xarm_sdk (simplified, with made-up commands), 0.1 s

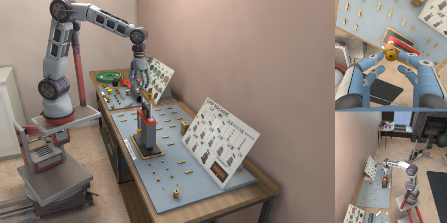R 693 278 358, 0 0 -100, 99 12 0, 31, tips 19 -24 146, 18 24 147, -18 23 147, -18 -23 147. Base. Camera 1613 -484 798, -61 65 -44, 72 70 4
arm.set_servo_cartesian([693.1, 278.5, 357.8, -179.9, -0.2, 96.6])
arm.set_gripper_position(210)
arm.move_thumb(18.5, -23.6, 146.2)
arm.move_index(18.4, 23.6, 146.6)
arm.move_middle(-18.4, 23.1, 146.8)
arm.move_ring(-18.4, -23.2, 146.8)
base.move(0.0, 0.0, 0.0)

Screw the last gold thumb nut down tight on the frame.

arm.set_servo_cartesian([701.5, 282.3, 357.9, -179.9, -0.2, 126.6])
arm.move_index(18.4, 24.1, 146.7)
arm.move_middle(-18.4, 23.5, 146.9)
arm.move_ring(-18.4, -23.6, 146.9)
base.move(-0.1, 0.0, 0.0)
